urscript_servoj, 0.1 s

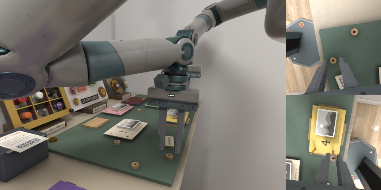R joints 87 28 -120 127 68 -67 -10, 419 -113 101, 0 0 -100, -91 -41 0, 18. L joints 49 34 -95 138 46 -97 38, 300 116 48, 0 0 -100, 91 41 0, 32. Torso joints 871. Base. Camera 37 490 295, 69 -69 -22, -70 -71 3
servoj([1.5248, 0.4943, -2.0923, 2.2210, 1.1827, -1.1726, -0.1790]) # right
rq_move(219) # right
servoj([0.8561, 0.5852, -1.6596, 2.4160, 0.8072, -1.6960, 0.6632]) # left
rq_move(191) # left
set_torso([0.871])
set_base([0.000, 0.000, 0.0000])

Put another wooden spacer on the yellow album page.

servoj([1.5176, 0.4898, -2.0940, 2.2134, 1.1768, -1.1703, -0.1789]) # right
rq_move(229) # right
set_base([0.000, 0.000, 0.0002])
